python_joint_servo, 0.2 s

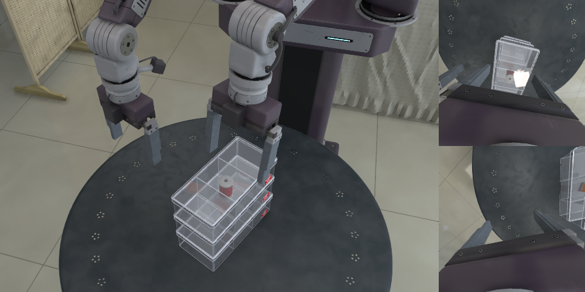R joints 13 53 75 0 52 11, 520 -291 841, 0 0 -100, 41 91 0, 110. L joints -26 59 47 -1 65 3, 561 -57 909, 15 -6 -99, 40 92 0, 110. Torso joints 621. Camera 1084 60 1511, -66 -19 -73, -27 96 -1
right.servo_j([0.221, 0.928, 1.305, 0.002, 0.903, 0.199])
right.gripper.move(0.110)
left.servo_j([-0.459, 1.031, 0.822, -0.012, 1.127, 0.048])
left.gripper.move(0.110)
torso.move(0.621)

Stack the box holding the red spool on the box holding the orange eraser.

left.servo_j([-0.461, 0.859, 1.017, -0.012, 1.106, 0.050])
